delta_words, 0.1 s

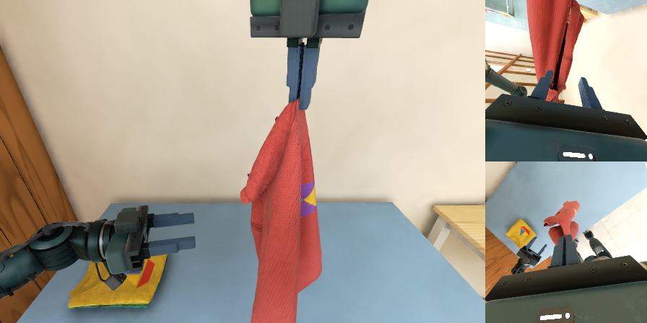R 74 66 299, 7 98 17, 91 1 -42, 2. L -100 309 312, 98 5 21, -21 -1 98, 51. Base. Head 0 28. Camera 1442, 0 47 88, 100 0 0

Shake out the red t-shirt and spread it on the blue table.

R right 0 close 2 L right 15 down 1 away 6 cw 1 close 3 B500500500
